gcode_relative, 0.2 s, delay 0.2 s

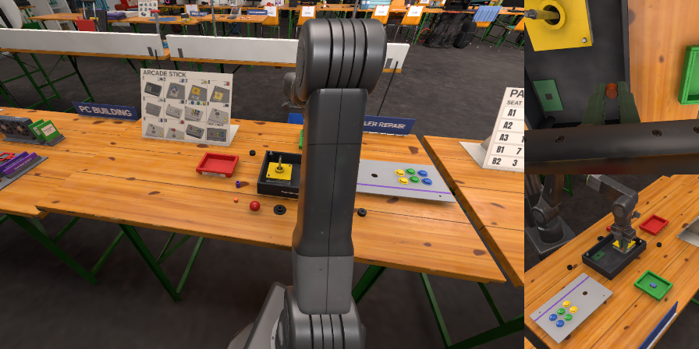R 571 189 107, 0 0 -100, 96 28 0, 14. Base. Camera -94 38 569, 67 33 -67, 45 -90 0

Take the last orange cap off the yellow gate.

G91 G1 X36.2 Y-31.1 Z-0.6 A0.0 B0.0 C0.0 S6.9
